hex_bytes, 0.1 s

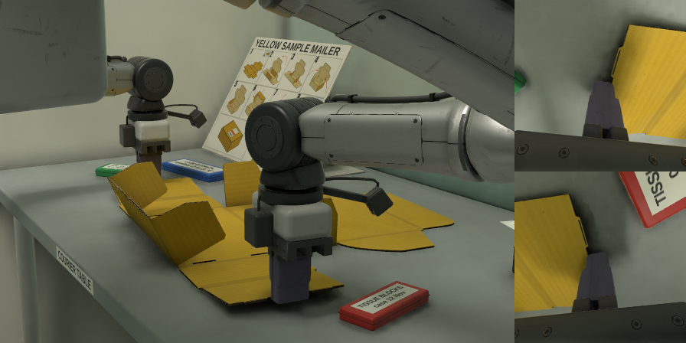R 37 312 773, 1 100 -1, 40 -1 -92, 0. L -191 310 1298, 0 100 1, 40 1 -92, 0. Base. Camera 336, 0 23 97, 100 0 0

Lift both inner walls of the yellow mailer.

8007C1771800800800FFB7FF840775800800800FFB800800800
